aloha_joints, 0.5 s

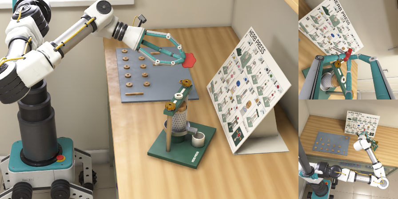R joints 116 99 -84 135 -130 67 -65, 556 -447 270, 90 -26 -36, -6 -87 49, 7, tips 0 -15 199, 5 5 197, -4 5 198. Torso joints 269. Base. Camera 272 -1814 1025, 11 83 -55, 99 -12 2
[2.017, 1.729, -1.462, 2.349, -2.260, 1.171, -1.143, 0.04, 0.000, -0.015, 0.199, 0.005, 0.005, 0.197, -0.004, 0.005, 0.198, 0.269, 0.000, 0.000, 0.000]

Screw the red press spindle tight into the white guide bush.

[1.946, 1.914, -1.471, 2.437, -2.518, 0.980, -1.619, 0.00, 0.000, 0.000, 0.194, -0.005, -0.004, 0.192, 0.007, -0.008, 0.192, 0.270, 0.000, 0.000, 0.000]
